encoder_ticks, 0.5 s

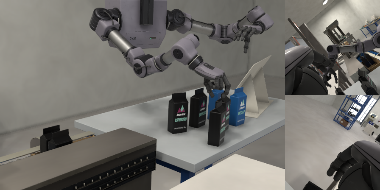R joints 50 -16 71 15 -78 -19, 708 -39 1005, 10 23 -97, 83 52 21, 32, tips 15 23 124, 23 71 125, 5 70 125, -11 40 66, -27 38 59. L joints 23 73 106 138 -72 -53, 452 332 1154, 15 -55 -82, -21 80 -57, 96, tips 15 12 123, 26 -106 124, 5 -106 125, -16 -106 122, -40 -102 103. Torso joints 427. Base. Camera 1784 -1060 1354, -82 51 -24, 52 85 3
2616,1871,2854,2213,1155,1828,32,15,23,124,23,71,125,5,70,125,-11,40,66,-27,38,59,2312,2876,3249,3617,1224,1444,96,15,12,123,26,-106,124,5,-106,125,-16,-106,122,-40,-102,103,427,0,0,2048

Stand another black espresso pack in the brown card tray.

2595,1866,2810,2208,1219,1812,18,16,34,123,22,62,124,5,63,124,-12,41,65,-27,38,58,2312,2876,3249,3617,1224,1444,96,16,12,123,26,-105,125,5,-106,125,-16,-107,122,-40,-102,103,427,0,0,2048
